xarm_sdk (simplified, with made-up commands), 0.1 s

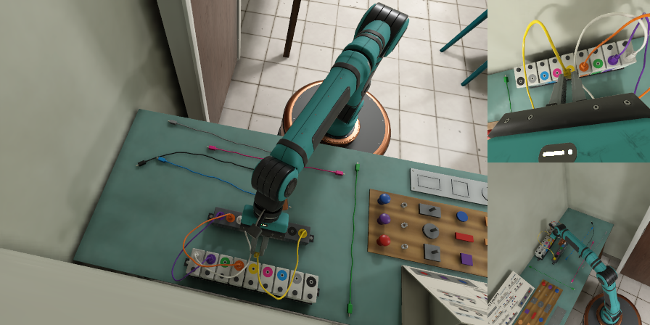R 916 58 205, 53 23 -81, 40 -92 0, 12. Camera 1042 87 1002, -35 -23 -91, -59 81 2
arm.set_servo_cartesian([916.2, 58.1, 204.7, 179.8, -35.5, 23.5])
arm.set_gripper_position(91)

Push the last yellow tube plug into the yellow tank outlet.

arm.set_servo_cartesian([937.1, 68.5, 147.7, 180.1, -36.7, 23.0])
arm.set_gripper_position(0)
